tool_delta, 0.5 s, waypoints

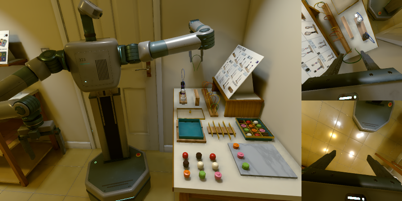R -516 557 602, 0 100 0, 98 0 18, 128. L 343 339 1340, 11 99 -1, -90 11 42, 73. Base. Camera 635, -3 45 89, 100 6 0

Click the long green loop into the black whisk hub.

R500499500500500500500 L543582452501501536490 B500500500
